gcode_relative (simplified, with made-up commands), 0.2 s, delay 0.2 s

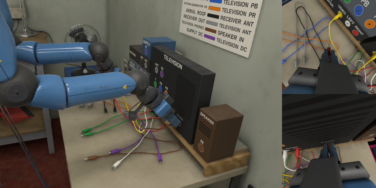R 629 -139 880, 67 -1 -74, -1 -100 0, 11. L 514 183 881, 39 34 -85, 66 -76 0, 10. Base. Camera 236 -730 1308, 36 83 -43, 92 -38 5

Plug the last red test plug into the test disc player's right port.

T1 G91 G1 X0.0 Y0.0 Z0.0 A0.0 B0.0 C0.0 S0.0
T2 G91 G1 X19.5 Y9.7 Z4.7 A0.4 B-1.1 C-14.8 S0.0
